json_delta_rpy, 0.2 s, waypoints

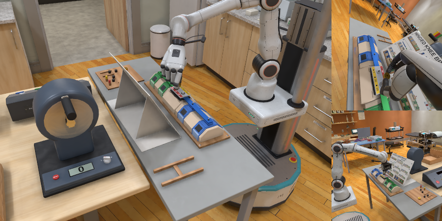R 565 -31 116, 1 0 -100, 60 80 1, 10, tips 24 44 154, 25 86 156, 9 63 90, -14 60 80, -31 59 72. Base. Camera 1107 1013 825, -34 -73 -59, -91 41 2

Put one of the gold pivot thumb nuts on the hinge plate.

{"arm": {"position": {"x": -8.0, "y": 19.4, "z": 1.4}, "rotation": {"roll": 0.8, "pitch": 0.2, "yaw": 2.0}, "grip": 0.00, "thumb": {"thumb_x": 0.3, "thumb_y": 4.7, "thumb_z": -1.4}, "index": {"index_x": 0.4, "index_y": -4.9, "index_z": -2.0}, "middle": {"middle_x": 0.0, "middle_y": 0.0, "middle_z": -0.1}, "ring": {"ring_x": -0.2, "ring_y": 0.3, "ring_z": -0.2}, "little": {"little_x": 0.5, "little_y": 0.0, "little_z": -0.2}}, "base": {"forward": 0.1, "left": 0.0, "turn_left": 0.0}}
